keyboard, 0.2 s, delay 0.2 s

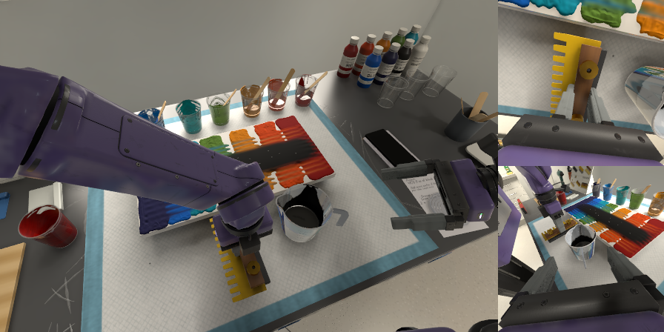R 267 388 230, -87 47 15, 16 0 99, 94. L -10 497 180, 0 100 0, 94 -1 34, 27. Base. Head -5 52. Camera 566, 0 79 61, 100 0 0

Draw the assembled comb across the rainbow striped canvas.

L> f7 x27
